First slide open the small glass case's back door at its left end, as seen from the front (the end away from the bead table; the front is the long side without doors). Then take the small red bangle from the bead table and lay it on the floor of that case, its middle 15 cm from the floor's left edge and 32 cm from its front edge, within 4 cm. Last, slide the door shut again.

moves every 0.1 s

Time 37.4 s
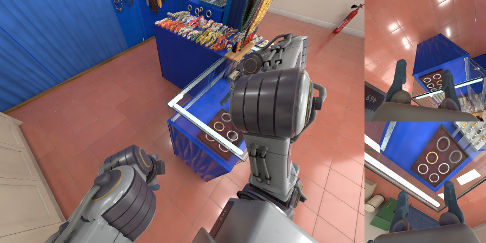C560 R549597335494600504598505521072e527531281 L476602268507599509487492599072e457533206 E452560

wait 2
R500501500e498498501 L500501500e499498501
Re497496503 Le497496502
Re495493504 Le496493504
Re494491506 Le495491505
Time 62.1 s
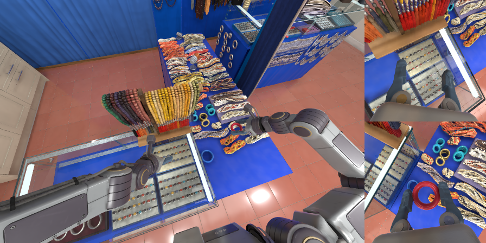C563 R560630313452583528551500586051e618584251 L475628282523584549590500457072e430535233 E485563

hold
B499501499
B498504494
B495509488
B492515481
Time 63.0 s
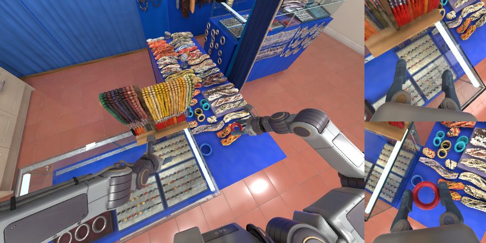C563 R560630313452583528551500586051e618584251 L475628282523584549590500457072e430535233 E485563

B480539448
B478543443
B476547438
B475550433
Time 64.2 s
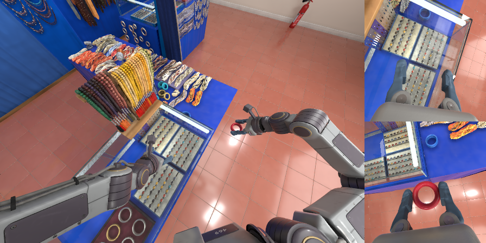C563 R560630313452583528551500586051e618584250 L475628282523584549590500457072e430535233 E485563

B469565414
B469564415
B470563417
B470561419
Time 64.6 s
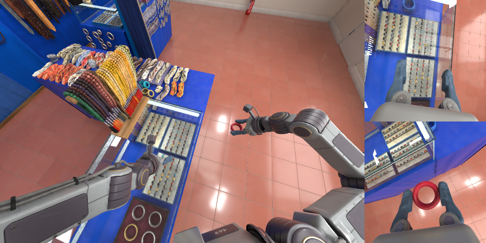C563 R560630313452583528551500586051e618584251 L475628282523584549590500457072e430535233 E485563

B471560421
B472557424
B473554428
B475551432
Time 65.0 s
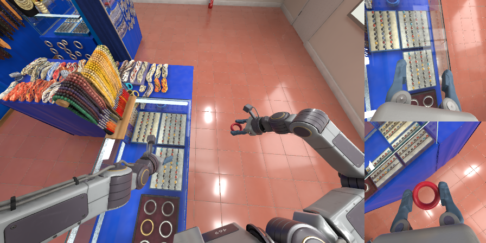C563 R560630313452583528551500586051e618584251 L475628282523584549590500457072e430535233 E485563

B476548437
B478544441
B480539447
B482535453
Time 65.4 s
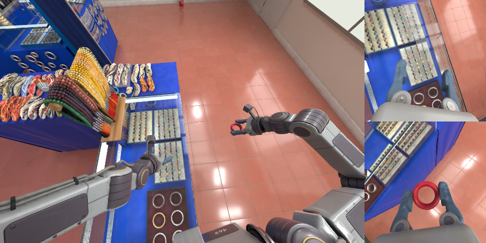C563 R560630313452583528551500586051e618584251 L475628282523584549590500457072e430535233 E485563

B484530459
B486526465
B488521472
B491515479
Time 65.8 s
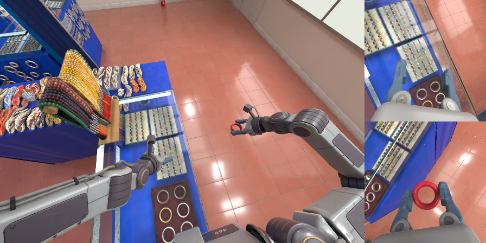C563 R560630313452583528551500586051e618584251 L475628282523584549590500457072e430535233 E485563

B494510486
B497505492
B498503496
B497504494
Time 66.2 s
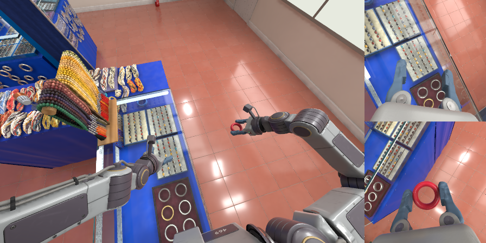C563 R560630313452583528551500586051e618584251 L475628282523584549590500457072e430535233 E485563

B493509487
B489515479
B485520472
B482525466
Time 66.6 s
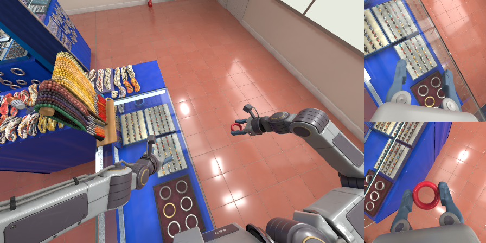C563 R560630313452583528551500586051e618584251 L475628282523584549590500457072e430535233 E485563

B479529459
B476533453
B473537447
B470542442
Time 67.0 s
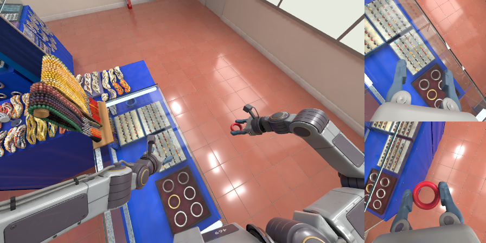C563 R560630313452583528551500586051e618584251 L475628282523584549590500457072e430535233 E485563

B468546438
B466549433
B465551429
B463554425
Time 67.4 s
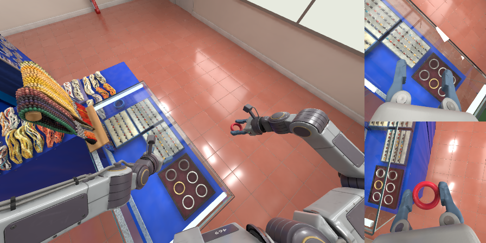C563 R560630313452583528551500586051e618584251 L475628282523584549590500457072e430535233 E485563

B462557422
B461559419
B460560417
B459561415
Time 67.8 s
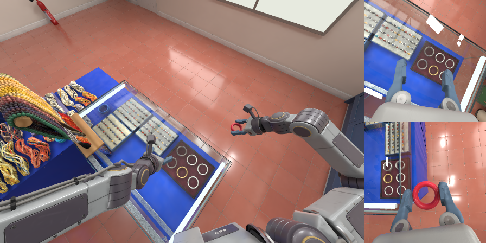C563 R560630313452583528551500586051e618584251 L475628282523584549590500457072e430535233 E485563

B458562415
B458562415
B458562415
B459562415
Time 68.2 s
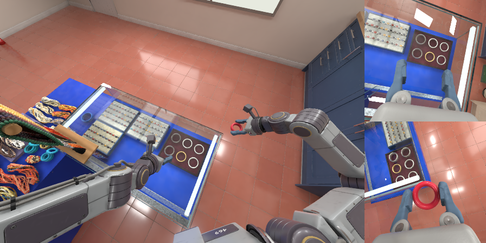C563 R560630313452583528551500586051e618584251 L475628282523584549590500457072e430535233 E485563

B460561417
B461559419
B462557421
B463554424
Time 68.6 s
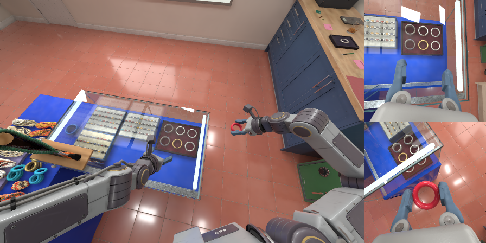C563 R560630313452583528551500586051e618584251 L475628282523584549590500457072e430535233 E485563

B464552428
B466549433
B468545437
B471541441
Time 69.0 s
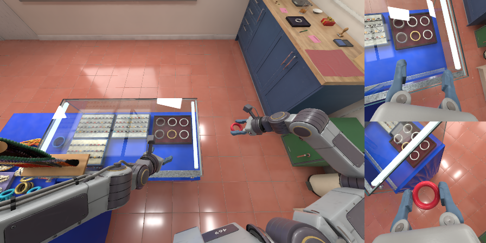C563 R560630313452583528551500586051e618584251 L475628282523584549590500457072e430535233 E485563

B473538447
B476534453
B478529459
B482525465
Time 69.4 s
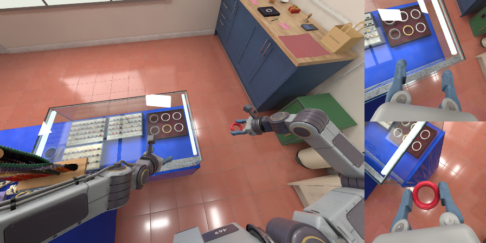C563 R560630313452583528551500586051e618584251 L475628282523584549590500457072e430535233 E485563

B485520471
B489515478
B492510485
B496505492
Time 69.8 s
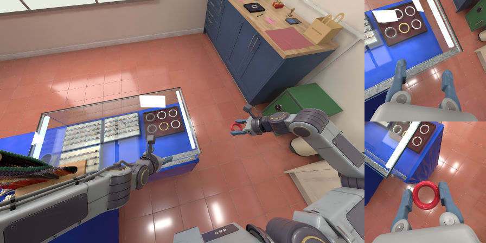C563 R560630313452583528551500586051e618584251 L475628282523584549590500457072e430535233 E485563

hold
hold
hold
hold
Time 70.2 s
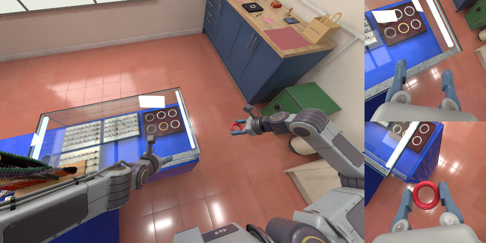C563 R560630313452583528551500586051e618584251 L475628282523584549590500457072e430535233 E485563

hold
L503501500500501499500
L510504500501503497500
L520508499501506494500
L532513497502509490500
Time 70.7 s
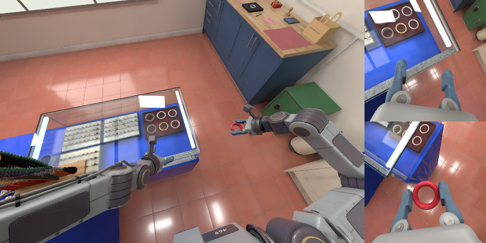C563 R560630313452583528551500586051e618584251 L478629282527583549589498455072e430536235 E485563

L544516496503511485500e494528527
L554516494505512481500e492538532
L562515492506511477500e491548535
L566512490508508473500e492558536
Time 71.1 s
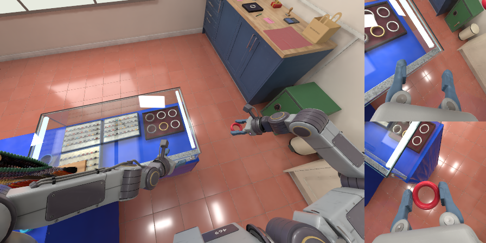C563 R560630313452583528551500586051e618584251 L493634280547575547582485444072e429546244 E485563

L565508490508503471500e493568535
L559504492508496470500e493576531
L550502495506489471500e495584525
L537504498503482473500e496589517
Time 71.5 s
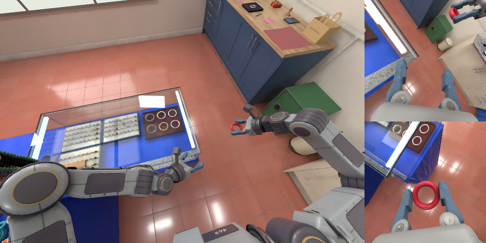C563 R560630313452583528551500586051e618584251 L512636278566553553574465442072e427568254 E485563

L524509500500476477500e501591509
L510516500495471482500e502591499
L499525498490468488500e506588491
L490533494485468494500e508583484
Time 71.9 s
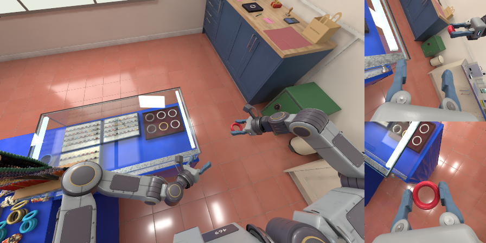C563 R560630313452583528551500586051e618584251 L518640277560541569577447464072e428595256 E485563

L485539489481470498500e510574479
L482543483479473501500e512564476
L482542479479477503500e513553475
L484538477480481504500
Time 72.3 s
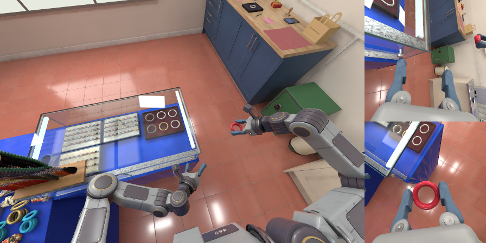C563 R560630313452583528551500586051e618584251 L513652273539555574582443500072e430617248 E485563

L488532478482486504500
L491523482486490504500
L495514488
L497507494
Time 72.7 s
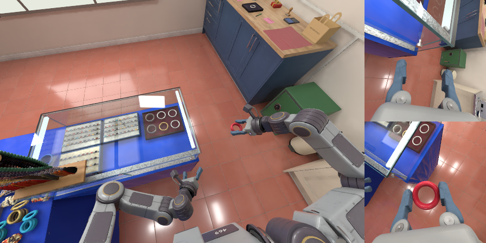C563 R560630313452583528551500586051e618584251 L510660267527568568583448519072e432626243 E485563

hold
hold
hold
L500503503500499500461
